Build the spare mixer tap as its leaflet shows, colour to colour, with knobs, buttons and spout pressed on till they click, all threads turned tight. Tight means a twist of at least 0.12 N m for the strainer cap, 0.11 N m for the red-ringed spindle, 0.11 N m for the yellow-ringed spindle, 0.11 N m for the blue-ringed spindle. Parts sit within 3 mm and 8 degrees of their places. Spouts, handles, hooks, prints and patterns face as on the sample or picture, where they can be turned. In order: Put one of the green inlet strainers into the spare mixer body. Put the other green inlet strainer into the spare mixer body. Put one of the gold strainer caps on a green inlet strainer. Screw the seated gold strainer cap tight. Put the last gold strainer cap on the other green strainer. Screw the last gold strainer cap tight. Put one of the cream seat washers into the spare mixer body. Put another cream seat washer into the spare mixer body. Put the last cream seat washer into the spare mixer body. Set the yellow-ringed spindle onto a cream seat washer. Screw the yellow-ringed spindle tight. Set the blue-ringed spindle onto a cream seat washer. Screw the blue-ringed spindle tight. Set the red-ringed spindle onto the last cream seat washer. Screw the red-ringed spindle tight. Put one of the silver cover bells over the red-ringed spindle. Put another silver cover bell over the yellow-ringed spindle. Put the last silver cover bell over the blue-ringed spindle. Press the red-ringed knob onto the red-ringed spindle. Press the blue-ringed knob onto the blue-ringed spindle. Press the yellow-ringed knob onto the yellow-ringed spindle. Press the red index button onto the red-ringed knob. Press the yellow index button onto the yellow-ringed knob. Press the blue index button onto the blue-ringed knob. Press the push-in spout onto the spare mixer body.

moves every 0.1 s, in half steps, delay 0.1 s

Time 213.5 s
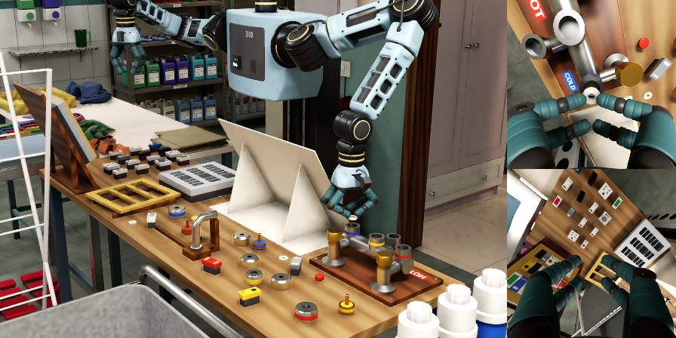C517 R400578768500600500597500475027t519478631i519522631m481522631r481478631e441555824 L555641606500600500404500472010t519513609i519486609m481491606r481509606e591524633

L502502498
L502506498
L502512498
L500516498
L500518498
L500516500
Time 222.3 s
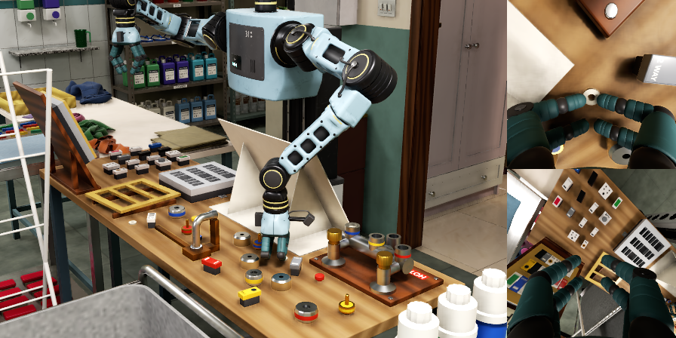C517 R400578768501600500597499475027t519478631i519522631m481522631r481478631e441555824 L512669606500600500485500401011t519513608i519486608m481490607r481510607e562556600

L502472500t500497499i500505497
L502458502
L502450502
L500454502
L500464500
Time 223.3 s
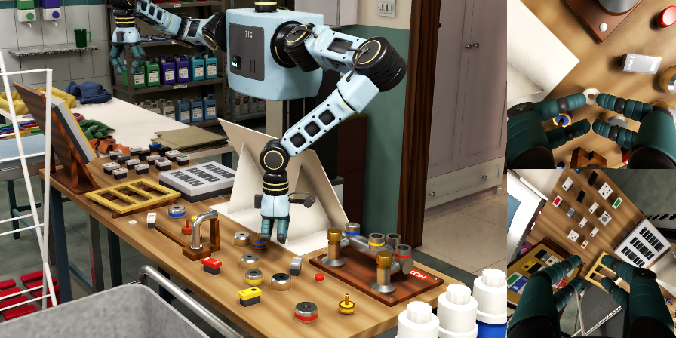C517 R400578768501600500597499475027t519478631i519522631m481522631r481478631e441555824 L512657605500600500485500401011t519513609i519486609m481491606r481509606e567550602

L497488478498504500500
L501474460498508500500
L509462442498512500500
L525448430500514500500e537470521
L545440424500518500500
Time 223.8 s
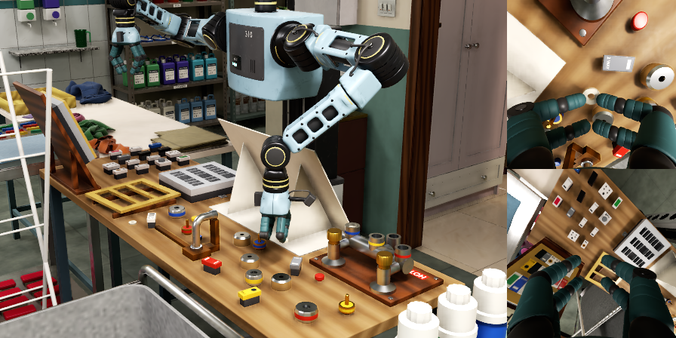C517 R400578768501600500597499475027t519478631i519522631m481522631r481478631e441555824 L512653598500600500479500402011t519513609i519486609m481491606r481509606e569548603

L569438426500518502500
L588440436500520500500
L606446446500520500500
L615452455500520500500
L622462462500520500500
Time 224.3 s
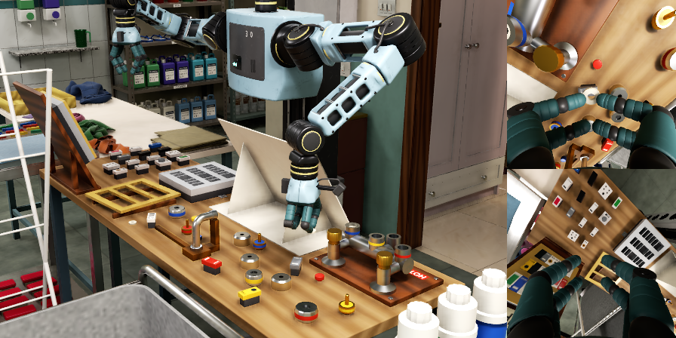C517 R400578768501600500597499475027t519478631i519522631m481522631r481478631e441555824 L526641585500600500467500405011t519513609i519486609m481491606r481509606e580538612

L625472466500520500500e540466557
L629486471500520498500e533478550
L630498473500520498500e528488543
L628508475498518498500e523496535
L620514478500518500500
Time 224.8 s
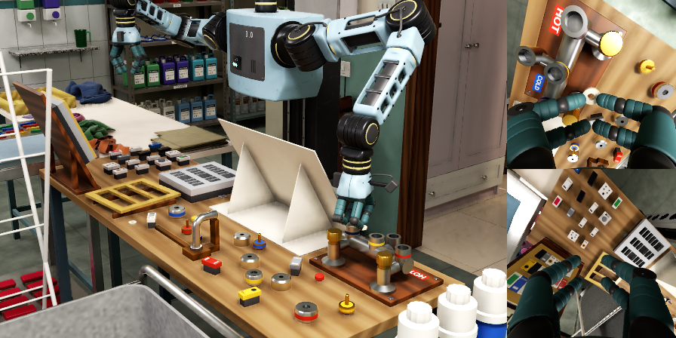C517 R400578768501600500597499475027t519478631i519522631m481522631r481478631e441555824 L556636577500600500453500412011t519513609i519486609m481491606r481509606e588531624

L603518483500516500500
L581520487500512498500
L551520491498508498500
L530518496
hold
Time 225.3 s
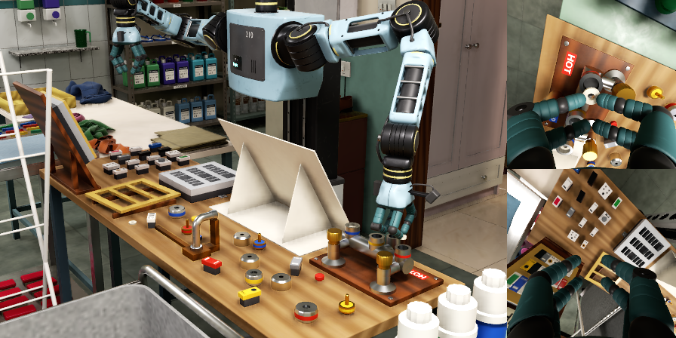C517 R400578768500600500597500475027t519478631i519522631m481522631r481478631e441555824 L575640573499600500445500417011t519513609i519486609m481491606r481509606e591533627

hold
hold
L500500500
hold
L500500500
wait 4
L498500502i500506497m500501500r500499500
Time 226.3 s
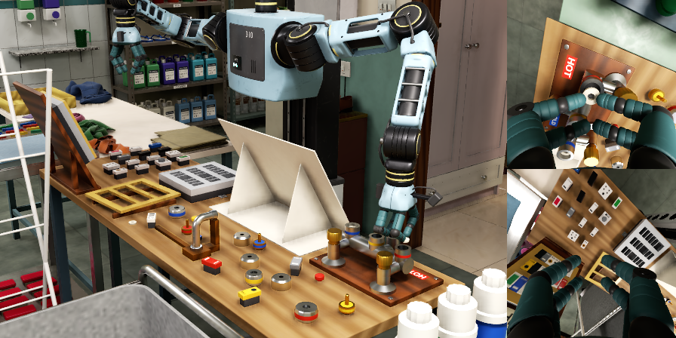C517 R400578768500600500597500475027t519478631i519522631m481522631r481478631e441555824 L575641573500600499444499417011t519513609i519486609m481491606r481509606e591534627

hold
hold
hold
L500502500
L500504500
L500510500
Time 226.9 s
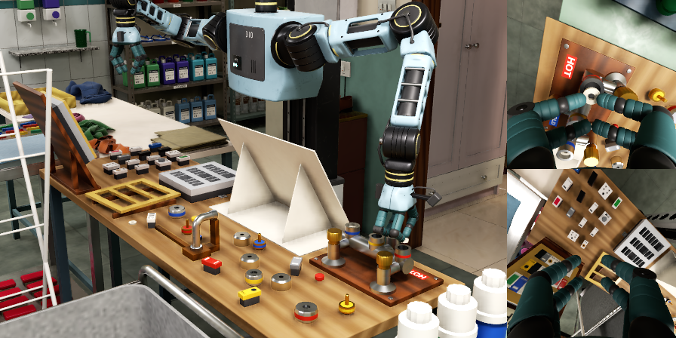C517 R400578768500600500597500475027t519478631i519522631m481522631r481478631e441555824 L575642573500600499444499417011t519513609i519486609m481492606r481508606e591534627

L498512500
L498516498
L500514500
L502512500
L500508502
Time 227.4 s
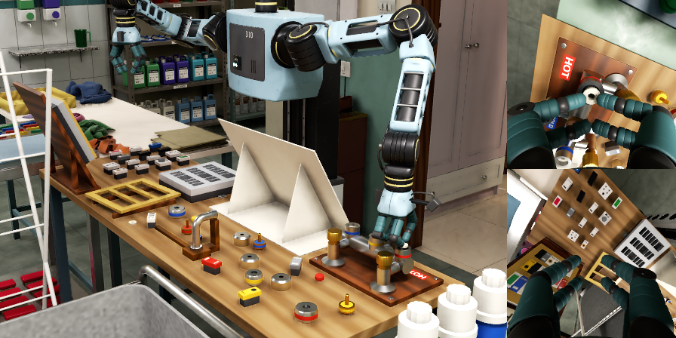C517 R400578768500600500597500475027t519478631i519522631m481522631r481478631e441555824 L575644573500600499444499417011t519513609i519486609m481492606r481508606e590535625

hold
hold
hold
Lt500497499i500505497
Lt500499500i500502499
Lt500501500i500499500m500499500r500501500
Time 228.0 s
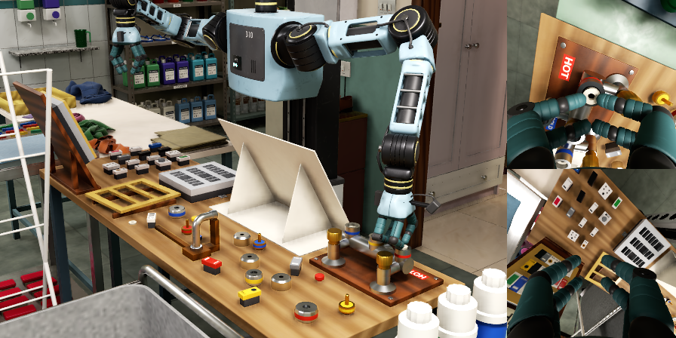C517 R400578768500600500597500475027t519478631i519522631m481522631r481478631e441555824 L575645573500600499444499417011t519513609i519486609m481492606r481508606e590535624

Lt500504500i500496500m500497500r500503500
Lt500506499i500494500m500494500r500506500
Lt500509500i500491500m500487502r500513502
Lm500488502r500512502
hold
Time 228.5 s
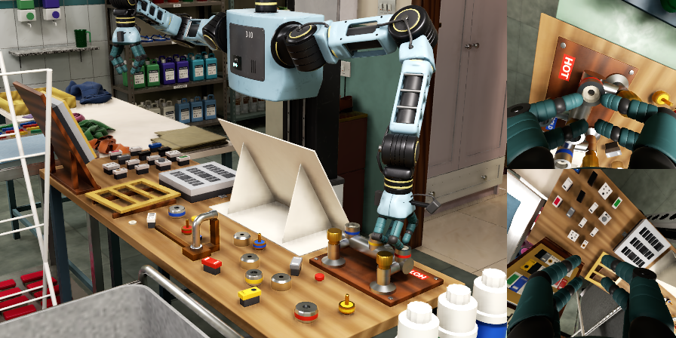C517 R400578768500600500597500475027t519478631i519522631m481522631r481478631e441555824 L575645573500600499444499417021t519519609i519481609m481487607r481513607e590535624

Lm500495501r500505501
hold
L500498500
L500488500
L500474502
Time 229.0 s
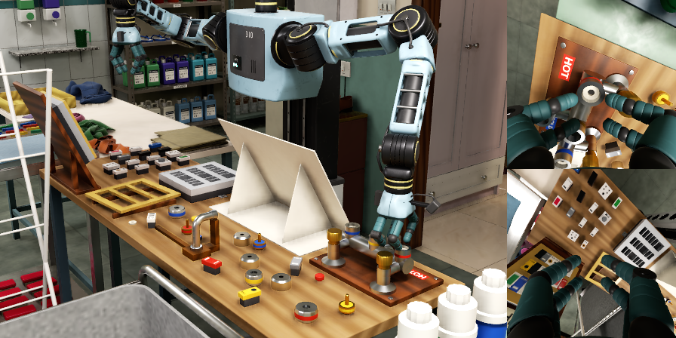C517 R400578768500600500597500475027t519478631i519522631m481522631r481478631e441555824 L575645573500600499444499417030t519523609i519477609m481478609r481522608e590535624

L502454502e511482525
L502442502e514480530
L500442502
L500454502
L500472500
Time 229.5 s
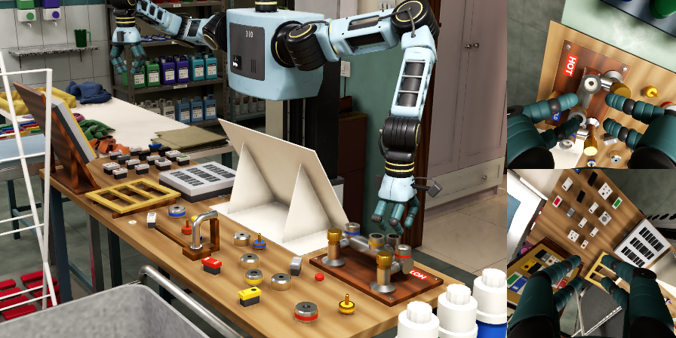C517 R400578768500600500597500475027t519478631i519522631m481522631r481478631e441555824 L575635573500600499444499417030t519523609i519477609m481478609r481523609e592532629

hold
hold
hold
hold
L489500506t500502500i500499500m500498501r500502501
L475498509500502500500
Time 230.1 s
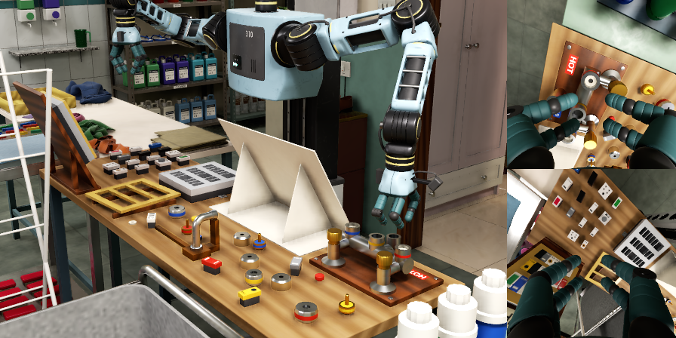C517 R400578768500600500597500475027t519478631i519522631m481522631r481478631e441555824 L575633573500600499444499417030t519523609i519477609m481478609r481523609e592530630

L449498515
L426498520500504500500i500499500
L400498525500506500500
L385496529502508500500e482502472
L375496532e481510466
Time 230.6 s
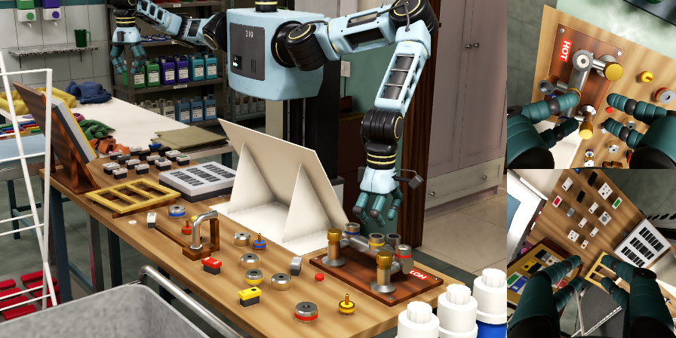C517 R400578768500600500597500475027t519478631i519522631m481522631r481478631e441555824 L566633575500600499443499418033t519525609i519476609m481476610r481524609e590528628

L371496533502506502500
L369496533500506502500
L371498535500508502500
L374498541500508502500
L377498546500508502500
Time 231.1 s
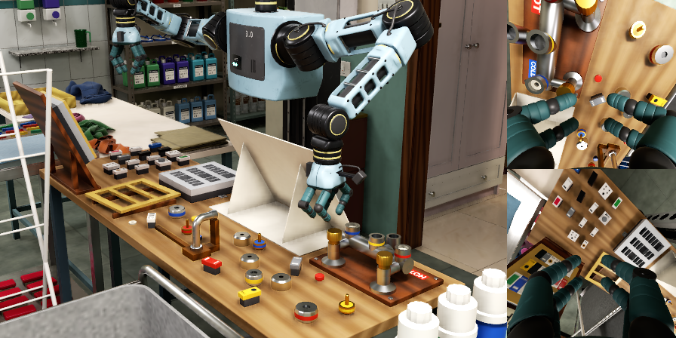C517 R400578768500600500597500475027t519478631i519522631m481522631r481478631e441555824 L535632582500600500438500421033t519525609i519475609m481476610r481524609e585532619

L380498556500506502500
L385500563500506500500
L388500573500506500500
L391502577500508502500
L393500580500508502500
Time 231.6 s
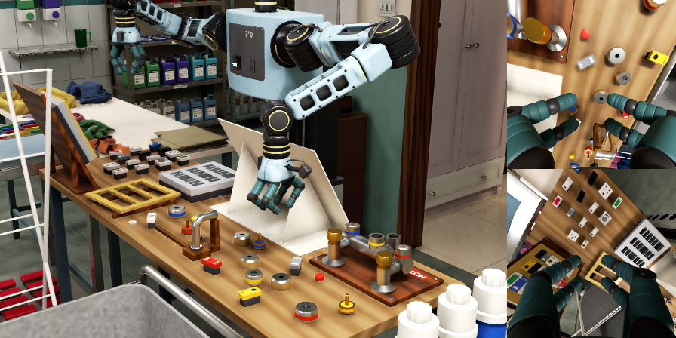C517 R400578768500600500597500475027t519478631i519522631m481522631r481478631e441555824 L512632593501600500435500424033t519525609i519475609m481476610r481524609e575540607

L393502580500508502500
L393500580500506502500
L393502580500506502500
L395500580500506502500e389566472
L395502580500508500500e381566481
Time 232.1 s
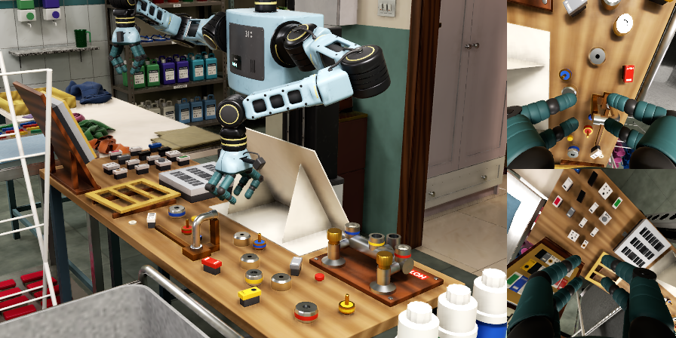C517 R400578768500600500597500475027t519478631i519522631m481522631r481478631e441555824 L486632611500600500431500428033t519525609i519475609m481476610r481524609e557555597

L393500580500508500500e376558490
L393500580500508500500
L393502580500506502500
L395504580500506502500
L397512580500506502500
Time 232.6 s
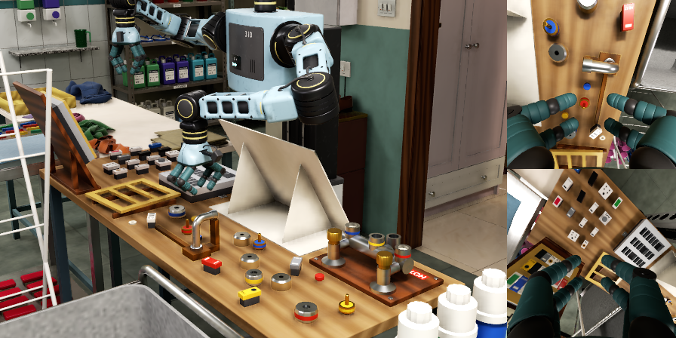C517 R400578768500600500597500475027t519478631i519522631m481522631r481478631e441555824 L462633628501600500427501432033t519525609i519475609m481476610r481524609e530568596

L401522577500508502500
L405536577500508502500
L409548574501508504500
L413558574501506504500
L413566572501506504500
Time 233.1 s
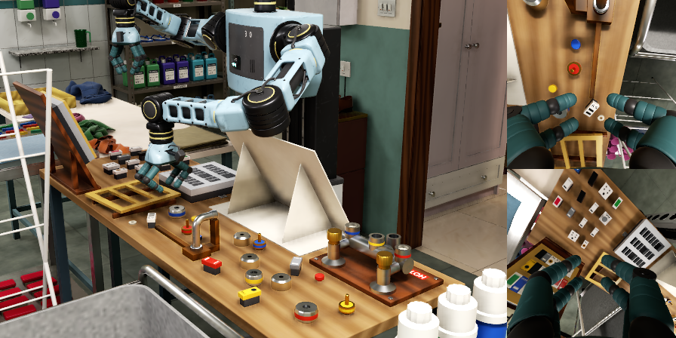C517 R400578768500600500597500475027t519478631i519522631m481522631r481478631e441555824 L440638645501600500423501436033t519525609i519475609m481476610r481524609e505577606

L414570570500506502500
L416568567500508502500
L425562562
L436554553501506504500
L453540538
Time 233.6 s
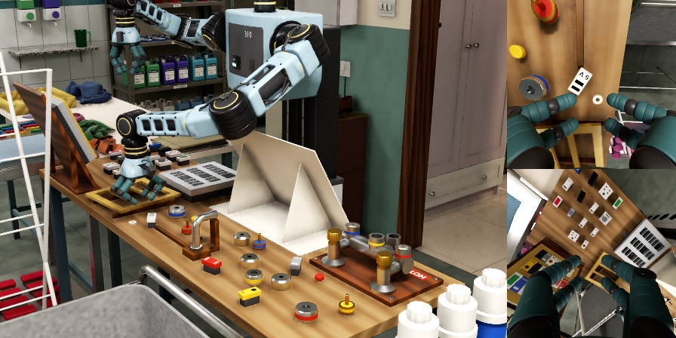C517 R400578768500600500597500475027t519478631i519522631m481522631r481478631e441555824 L421652661502600500420501440033t519525609i519475609m481476610r481524609e486582625

L469528524501504504500
L483516512
hold
hold
hold
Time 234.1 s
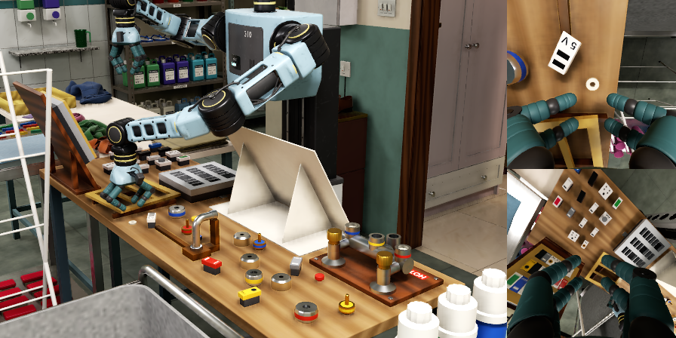C517 R400578768501600500597499475027t519478631i519522631m481522631r481478631e441555824 L413658667500600500419500441033t519525609i519475609m481476610r481524609e481584635

hold
hold
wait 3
L506498497
hold
L506498497
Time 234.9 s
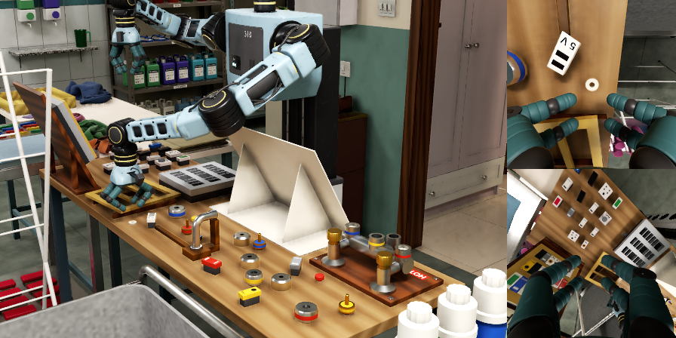C517 R400578768501600500597499475027t519478631i519522631m481522631r481478631e441555824 L413658666500600500419500441033t519525609i519475609m481476610r481524609e481584635

hold
hold
hold
L502512500
L502526500
L502542500
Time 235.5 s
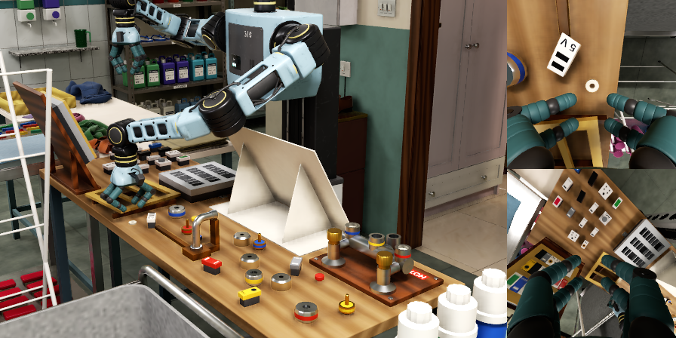C517 R400578768501600500597499475027t519478631i519522631m481522631r481478631e441555824 L414659666500600500419500441033t519525609i519475609m481476610r481524609e481584635

L502550500
L502544500
L502530500
L502514500
hold
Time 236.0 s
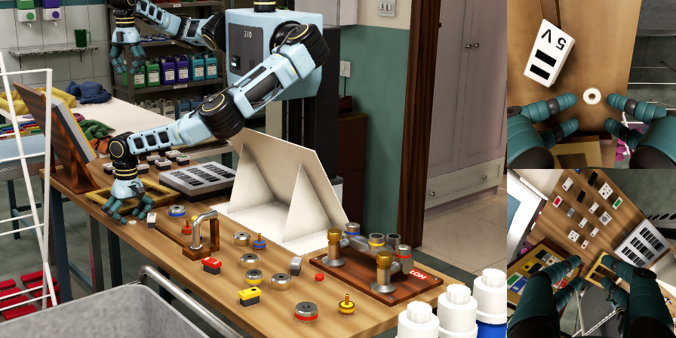C517 R400578768501600500597499475027t519478631i519522631m481522631r481478631e441555824 L413668666500600500419500441033t519525609i519475609m481476610r481524609e481586640

hold
L504500498t500495500i500505500m500505500r500495500
hold
Lt500495500i500505500m500505500r500495500
Lt500495500i500505500m500505500r500495500
Lt500495500i500505500m500505500r500495500
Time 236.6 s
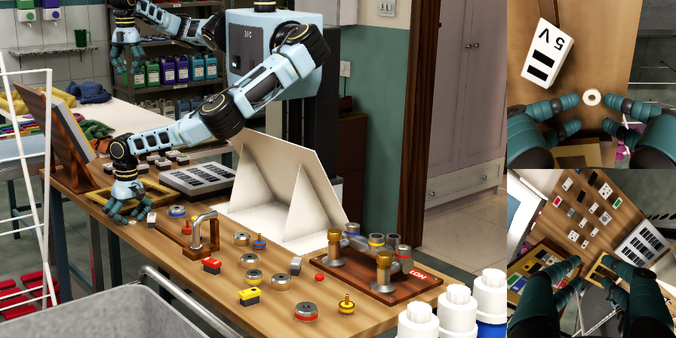C517 R400578768501600500597499475027t519478631i519522631m481522631r481478631e441555824 L413669666500600500419500442025t519520609i519480609m481480609r481520609e481587640

Lt500495500i500505500m500505500r500495500
Lt500495500i500505500m500505500r500495500
Lt500495500i500505500m500505500r500495500
Lt500500499i500501500m500501500r500499500
Lt500499498i500503497m500502498r500498498
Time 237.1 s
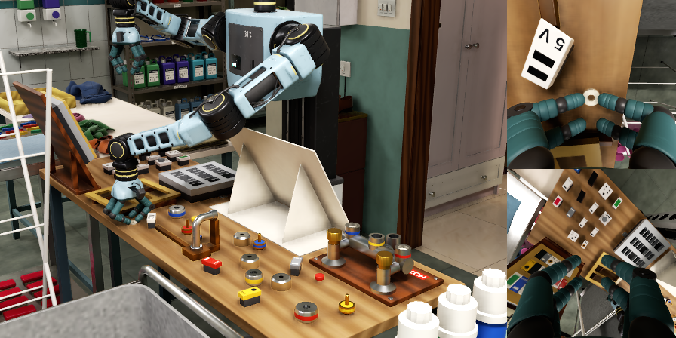C517 R400578768501600500597499475027t519478631i519522631m481522631r481478631e441555824 L413669666500600500419500441013t519514609i519485609m481487609r481513609e481587640

Lt500498498i500504497m500502498r500498498
L502498500t500497499i500505497m500503498r500497498
L502494500
L502484500t500497499m500503498r500497498
L504470499i500505498m500502499r500498499
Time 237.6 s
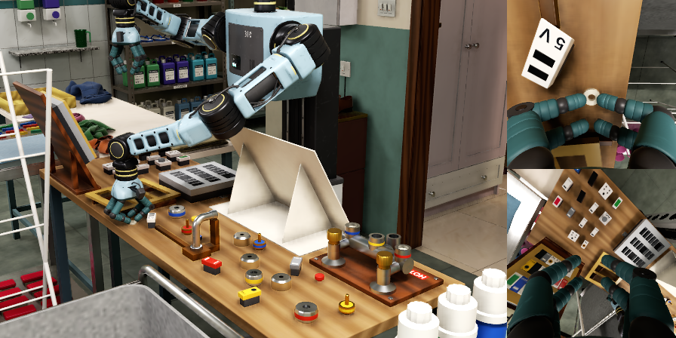C517 R400578768501600500597499475027t519478631i519522631m481522631r481478631e441555824 L413668666500600500419500442010t519513608i519487608m481490607r481510607e481587640

L504456499
L504450499
L502454498
L502462500
L502478500
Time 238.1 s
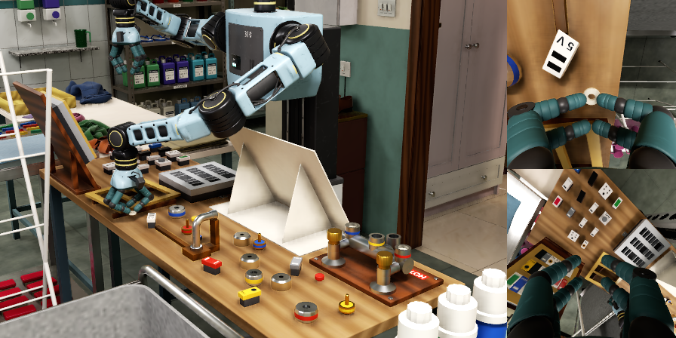C517 R400578768501600500597499475027t519478631i519522631m481522631r481478631e441555824 L413660666500600500419500441010t519513609i519487609m481491606r481509606e481584635

hold
hold
hold
L511494493500496500500
L524486483500494500500
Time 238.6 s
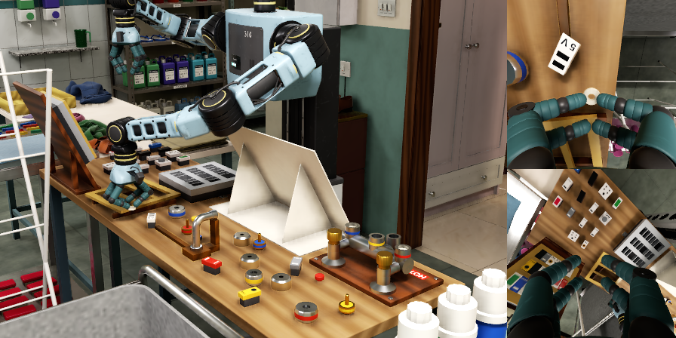C517 R400578768501600500597499475027t519478631i519522631m481522631r481478631e441555824 L413658666500600500419500441010t519513609i519487609m481491606r481509606e481583634

L542476466500488500500
L558468452500482500500
L577460438500476498500
L589454428500474498500
L599448421500472498500
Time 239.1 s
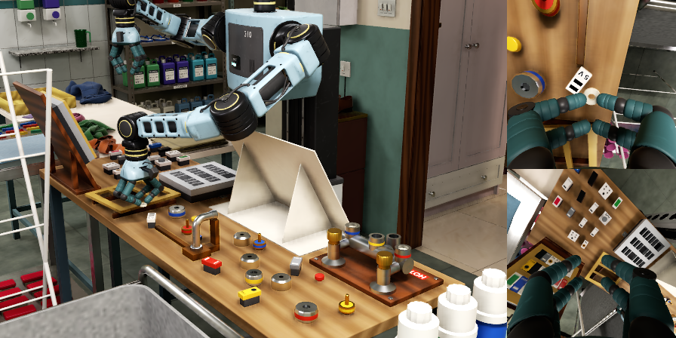C517 R400578768501600500597499475027t519478631i519522631m481522631r481478631e441555824 L424652657500600500426500432010t519513609i519487609m481491606r481509606e489583623

L600446418500470498500
L600446418500470498500
L600448418502470498500
L600450418502470498500
L602452418500470498500
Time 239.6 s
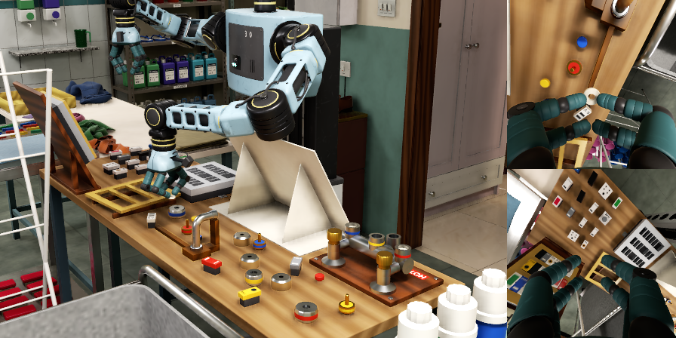C517 R400578768501600500597499475027t519478631i519522631m481522631r481478631e441555824 L445640640499600500443499418010t519513609i519487609m481491606r481509606e509578604

L604458418500470498500
L608466419500470498500
L610478419500468498500
L613488421500468498500
L615496421500470498500
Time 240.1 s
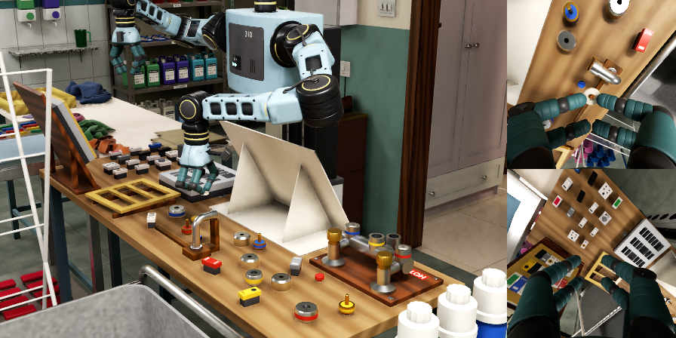C517 R400578768501600500597499475027t519478631i519522631m481522631r481478631e441555824 L467632623499600500463499407010t519513609i519487609m481491606r481509606e536568596

L615498421500470498500
L615498423500470498500
L615500423500470498500
L615500425500470498500
L615500423500470498500e580428544
